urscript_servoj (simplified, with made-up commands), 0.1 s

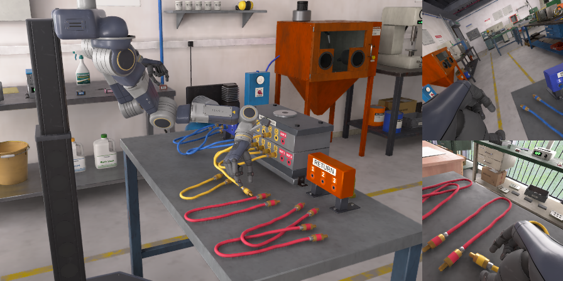R joints -29 46 63 59 -81 -99 145, 464 -343 893, 15 -39 -91, -93 -36 0, 19, tips 15 23 125, 15 71 126, 6 43 74, -10 40 66, -22 39 60. L joints 33 32 39 110 40 -111 -36, 395 453 1105, 37 -20 -91, -93 -17 -34, 19, tips 15 -23 124, 15 -71 125, 6 -43 74, -10 -40 66, -21 -39 60. Torso joints 680. Base. Camera -101 -1489 1445, 34 89 -31, 93 -36 0
right: servoj([-0.5101, 0.8077, 1.1060, 1.0214, -1.4198, -1.7342, 2.5339])
right: rq_move(204)
right: set_thumb([0.015, 0.023, 0.125])
right: set_index([0.015, 0.071, 0.126])
right: set_middle([0.006, 0.043, 0.074])
right: set_ring([-0.010, 0.040, 0.066])
right: set_little([-0.022, 0.039, 0.060])
left: servoj([0.5827, 0.5498, 0.6831, 1.9256, 0.6913, -1.9355, -0.6205])
left: rq_move(204)
left: set_thumb([0.015, -0.023, 0.124])
left: set_index([0.015, -0.071, 0.125])
left: set_middle([0.006, -0.043, 0.074])
left: set_ring([-0.010, -0.040, 0.066])
left: set_little([-0.021, -0.039, 0.060])
set_torso([0.680])
set_base([0.000, 0.000, 0.0000])

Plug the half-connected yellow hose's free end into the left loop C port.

right: servoj([-0.4907, 0.7851, 1.1108, 0.9851, -1.4013, -1.6980, 2.5610])
right: rq_move(203)
right: set_thumb([0.015, 0.024, 0.124])
right: set_little([-0.021, 0.039, 0.060])
left: rq_move(203)
left: set_index([0.015, -0.072, 0.125])
left: set_middle([0.006, -0.044, 0.074])
set_base([0.000, 0.000, 0.0004])
